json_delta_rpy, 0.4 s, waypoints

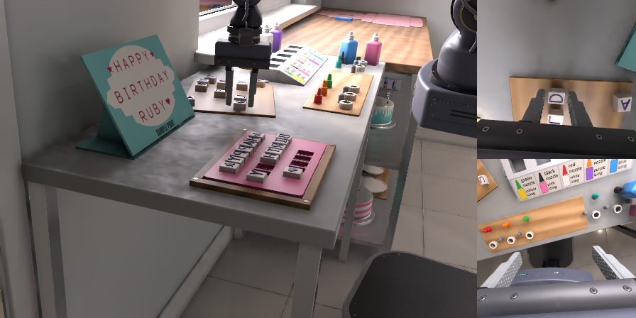R 365 -96 270, 0 0 -100, 0 -100 0, 110. L 481 330 27, 0 1 -100, 91 40 0, 35. Camera 16 1236 322, 42 -82 -39, -88 -48 6

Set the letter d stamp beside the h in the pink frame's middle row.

{"right": {"position": {"x": 0.2, "y": -0.2, "z": -0.1}}, "left": {"position": {"x": 0.5, "y": -0.5, "z": 0.1}, "grip": 0.14}}
